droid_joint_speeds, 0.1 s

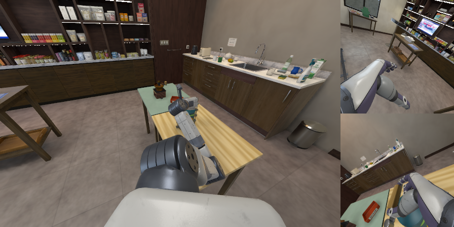R joints -32 21 82 121 -18 -84 123, -4 -777 241, 16 -91 -38, -98 -19 2, 51, tips 15 2 124, 15 91 125, 6 45 63, -10 43 56, -22 42 50. L joints 59 20 -12 105 56 -88 72, 607 93 426, 10 -86 -49, -99 -14 4, 96, tips 15 12 123, 21 -106 124, 4 -106 125, -13 -107 122, -28 -104 102. Torso joints 680. Base. Head -85 35. Camera 58 -87 608, 7 -81 -58, -100 -9 0

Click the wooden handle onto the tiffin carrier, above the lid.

[-0.01, -0.17, -0.01, 0.12, -0.06, 0.17, 0.10, 0.63, 0.000, 0.000, 0.000, 0.000, 0.000, 0.000, 0.000, 0.000, 0.000, 0.000, 0.000, 0.000, 0.000, 0.000, 0.000, 0.00, 0.00, 0.01, 0.01, 0.00, 0.00, 0.00, 0.00, 0.000, 0.000, 0.000, 0.000, 0.000, 0.000, 0.000, 0.000, 0.000, 0.000, 0.000, 0.000, 0.000, 0.000, 0.000, 0.001, 0.000, 0.000, 0.00, 0.00, 0.00]
